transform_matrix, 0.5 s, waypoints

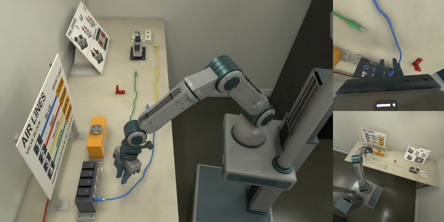R 577 366 85, 22 26 -94, -75 67 1, 24. Base. Camera 361 852 976, 8 -70 -71, -99 -15 4
matrix: -0.629 -0.746 0.219 0.577 -0.700 0.666 0.256 0.366 -0.337 0.007 -0.942 0.085; gripper: 0.024
base: 0.000 0.000 0.000

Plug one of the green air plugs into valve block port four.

matrix: -0.129 -0.991 0.044 0.558 -0.932 0.136 0.336 0.292 -0.339 0.003 -0.941 0.075
